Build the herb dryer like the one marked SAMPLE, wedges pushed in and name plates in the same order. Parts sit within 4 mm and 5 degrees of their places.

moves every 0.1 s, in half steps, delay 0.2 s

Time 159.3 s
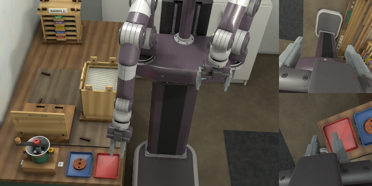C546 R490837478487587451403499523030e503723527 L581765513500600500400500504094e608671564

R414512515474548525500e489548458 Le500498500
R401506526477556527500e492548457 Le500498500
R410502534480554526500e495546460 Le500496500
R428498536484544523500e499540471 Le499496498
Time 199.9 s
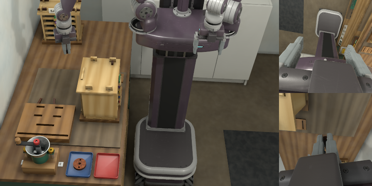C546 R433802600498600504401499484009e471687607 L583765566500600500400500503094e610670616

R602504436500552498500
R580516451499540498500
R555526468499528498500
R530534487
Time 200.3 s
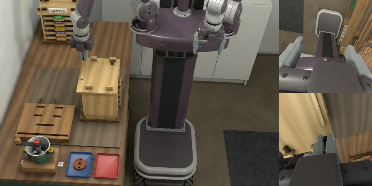C546 R453803587500600505402499521009e480684600 L583765565500600500400500503094e610670616

R513534499498506500500
R503520503
R502506500
hold
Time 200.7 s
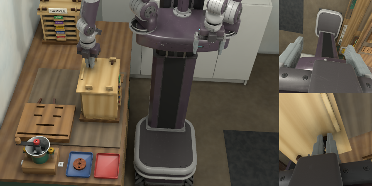C546 R457809585502600505404500527009e478687596 L583765565500600500400500503094e610670616

hold
hold
hold
R501502504502498500500
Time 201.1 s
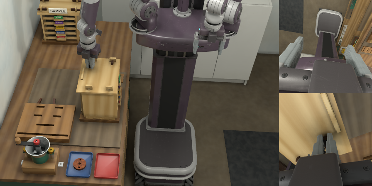C546 R457809585502600504404500527009e478687596 L583765566500600500400500503094e610670616

R500506508
R502506509
R502502509502500500500
R499498506
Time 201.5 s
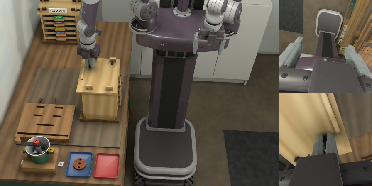C546 R457810586501600505404500526009e477688596 L583765565500600500400500503094e610670616

R497496503500498500500
R503498503500488500500
R508498502500476500500
R514498503500468500500
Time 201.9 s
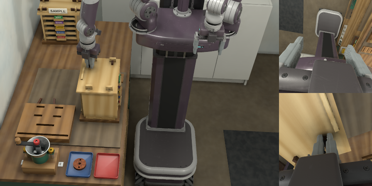C546 R457810587501600506403500523009e477688596 L583765565500600500400500503094e610670616

R516498504500466500500
R511498505500478500500
R505500503500492500513
hold
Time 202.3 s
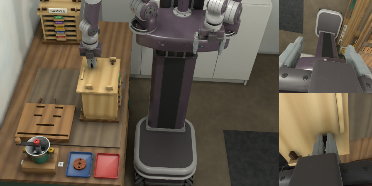C546 R459810587500600506400500503009e478687596 L583765565500600500400500503094e610670616

hold
hold
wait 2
R502494500
R502480500
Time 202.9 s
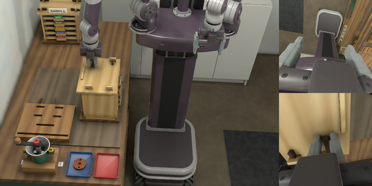C546 R459811588500600506400500502022e478687596 L583765565500600500400500503094e610670616

R502466500500502500540
R501464502502512500540
R503470505501526502540
R502482507501546504512
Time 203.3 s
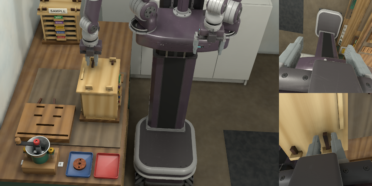C546 R459805588500600506400500506057e482684598 L583765566500600500400500503094e610670616

R502492507503564505500
R500496508504576507500
R500498510504582509500
R502498511502584509500
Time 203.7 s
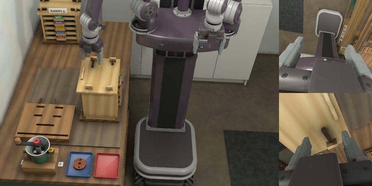C546 R459803589499600508412495547069e484683600 L583765566500600500400500503094e610670616

R504496511502586507500
R504496511504586507500
R502498509504582509500
R502498507502570507500
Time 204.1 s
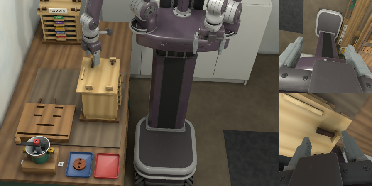C546 R459802591499599511457489590069e485683601 L583765566500600500400500503094e610670616

R502500507501556504500
R503512505501538504500
R501524504501522502500
R501528502
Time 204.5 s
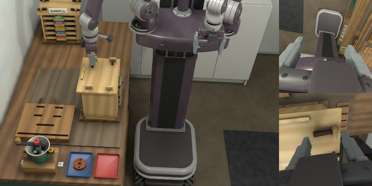C546 R459804593500599513498487599069e485684601 L583765566500600500400500503094e610670616

R502526500500502500500
R502514500
R504504501
hold
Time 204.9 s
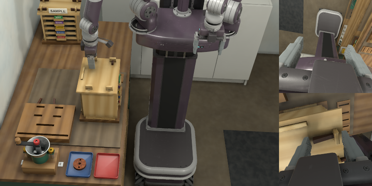C546 R459809593501599514502486599069e481688599 L583765565500600500400500503094e610670616

R502498500
R502498500500500500494
R501498502498502501500
R501498502498502501494
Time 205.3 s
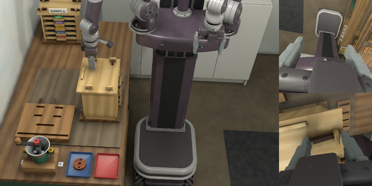C546 R459809593501599513502487599063e481688599 L583765566500600500400500503094e610670616

R503500505
R502500509502500500493
R502498511504500499500
R502498509506500499490
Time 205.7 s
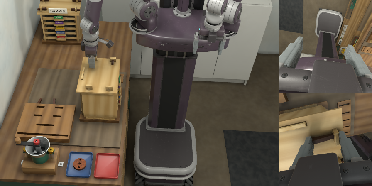C546 R459809594500599512503488599054e481687599 L583765565500600500400500503094e610670616

R502498509506500499500
R502498511506500501492
R502498511508500500500
R502498499500500500500
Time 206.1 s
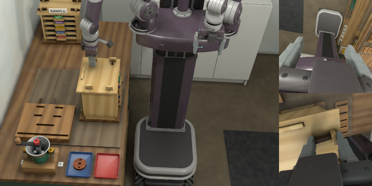C546 R459809595500599516503484599043e481688599 L583765565500600500400500503094e610670616

hold
hold
hold
hold
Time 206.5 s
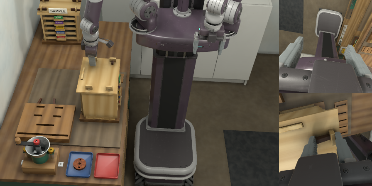C546 R459809595500599515503485599042e481688599 L583765566500600500400500503094e610670616

hold
R501500502504500501500
R502500500506498499500
R502500500506498499496
R501500502504500499500
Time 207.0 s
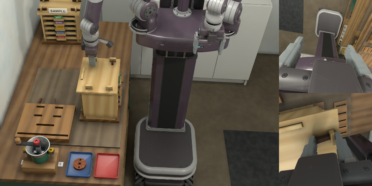C546 R459809595500598517503483598043e481688598 L583765566500600500400500503094e610670616

R501500504504500499500
R501500506506500499500
R501500506506500501500
R502500507506500501488
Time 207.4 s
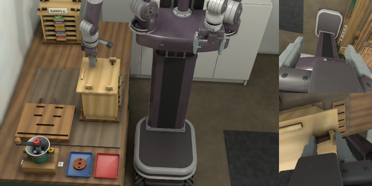C546 R459809595501598520503480598042e481689598 L583765565500600500400500503094e610670616

R502500507506498499500
R502498500500500500500
hold
hold
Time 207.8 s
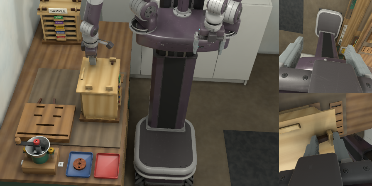C546 R459809596500597522502478597034e481689597 L583765566500600500400500503094e610670616

R502500500500500500506
hold
hold
R501498502504498499511
hold
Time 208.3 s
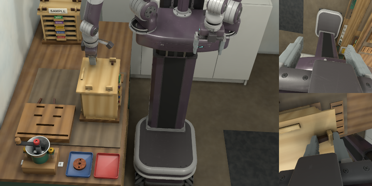C546 R459809596500598522503478598034e481689597 L583765566500600500400500503094e610670616

hold
hold
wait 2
R502490499
R501472494
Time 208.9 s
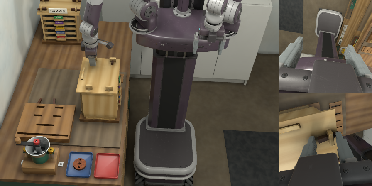C546 R459809596501597523502476597045e481689597 L583765566500600500400500503094e610670616

R495460488498506501500
R477460484497514503500
R451470480495526505500
R421486477492540506500
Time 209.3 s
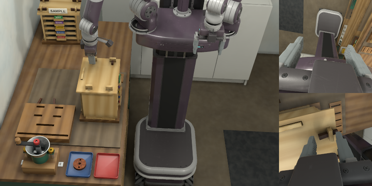C546 R458803594500597522505478597045e484685599 L583765565500600500400500503094e610670616

R399510474492552508475
R393536472489562510500
R402564472489568510500
R419590478490570508500
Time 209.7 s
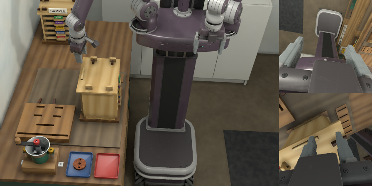C546 R441802589502599517536483592025e473691598 L583765566500600500400500503094e610670616

R436610483488570507500
R444618485488568507500
R446620487488566507500
R444620486488566507500
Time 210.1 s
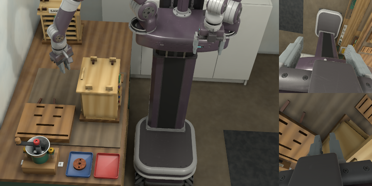C546 R424822584505600508577491563020e456711595 L583765565500600500400500503094e610670616

R449612488490560508500
R459596490492550506500
R473576493493534504500
R489556495495518503500
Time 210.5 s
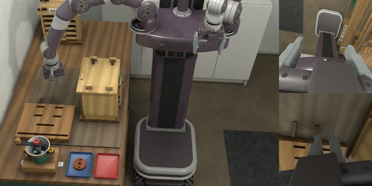C546 R412846581503600500597497523020e447734595 L583765565500600500400500503094e610670616

R499534498
R502514500
hold
R502500500
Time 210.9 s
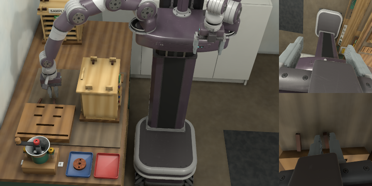C546 R409857580502600497599499511020e445742595 L583765565500600500400500503094e610670616

hold
R502502499500500502500
R499508496
R499514494498500501500
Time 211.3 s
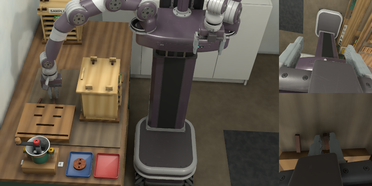C546 R409857580501600497599499512020e445742595 L583765565500600500400500503094e610670616

R501516496
R502516499
R502514500
R500510500
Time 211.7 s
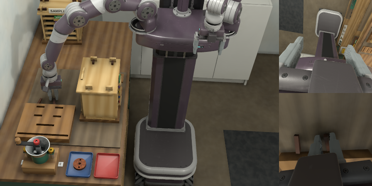C546 R409861579501600496599500512020e445746595 L583765565500600500400500503094e610670616

R502504500
hold
R502496500500500500480
R502498500
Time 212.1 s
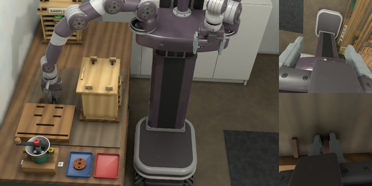C546 R409863579500600495599500512020e445747595 L583765565500600500400500503094e610670616

hold
hold
hold
hold
hold
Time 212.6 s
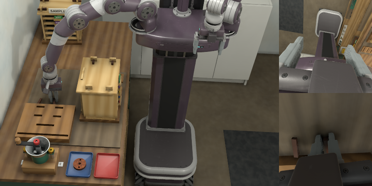C546 R409863579501600496599500512009e445748595 L583765565500600500400500503094e610670616

hold
R501478502
R504454501
R515428499
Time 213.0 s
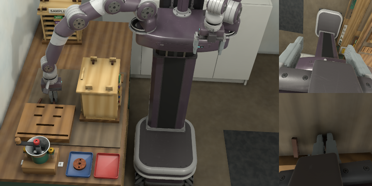C546 R409861579500600495599500512009e445746595 L583765565500600500400500503094e610670616

R530410495
R544392490
R552380488
R557372487
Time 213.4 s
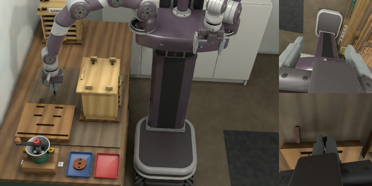C546 R414844578499600495599501512009e449727594 L583765565500600500400500503094e610670616

R557372485500500498500
R559374485
R561378484
R575400479501498496500
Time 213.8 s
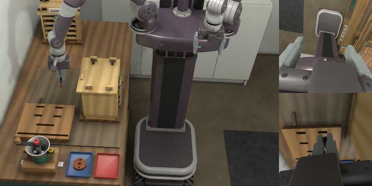C546 R425817575499600495599502512009e462703595 L583765565500600500400500503094e610670616

R590428476500494498500
R603464473500490498500
R606494470499488498500
R587516473499490496500
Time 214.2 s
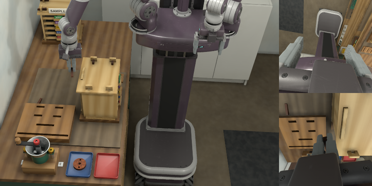C546 R443802570499600495599502515009e478689595 L583765566500600500400500503094e610670616

R560528481500494498500
R532534487500496498500
R512534493
R503520497
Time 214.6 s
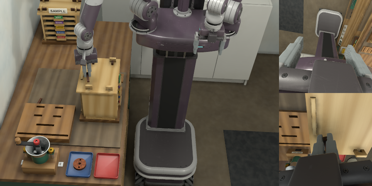C546 R456807566500600496598500521009e482690591 L583765565500600500400500503094e610670616

R502506500
hold
hold
hold
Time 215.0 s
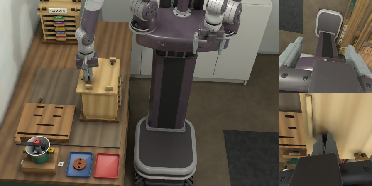C546 R457810565501600496598500521009e481692590 L583765565500600500400500503094e610670616

hold
R500504498
R499508494
R500504492
R500500492
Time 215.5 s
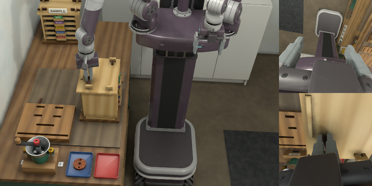C546 R456811565501600496598500521009e481692589 L583765565500600500400500503094e610670616

R499498496
R498498500500502500500
R502498500498512500500
R508498500498522500500
